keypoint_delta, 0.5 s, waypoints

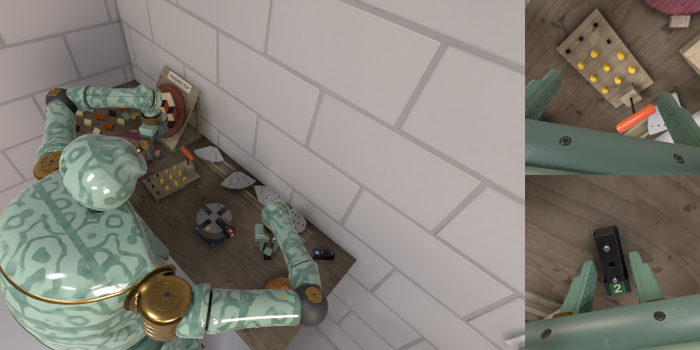R 120 959 502, 0 100 0, -100 0 -2, 38. L -314 800 816, -1 100 0, 23 0 97, 110. Base. Camera 992, 8 75 66, 99 -10 0

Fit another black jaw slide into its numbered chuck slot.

R501502500462500498537501500 B500500500
